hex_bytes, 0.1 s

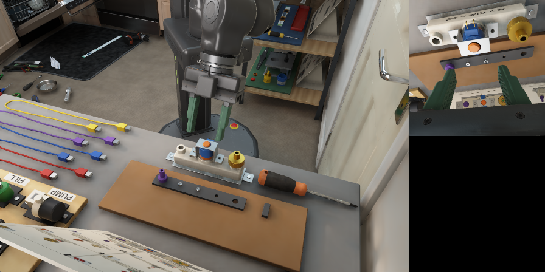R 1 406 465, -17 92 -36, 90 0 -43, 54. Camera 527, 0 67 74, 100 0 0

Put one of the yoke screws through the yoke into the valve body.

7B08258118388718A0D28
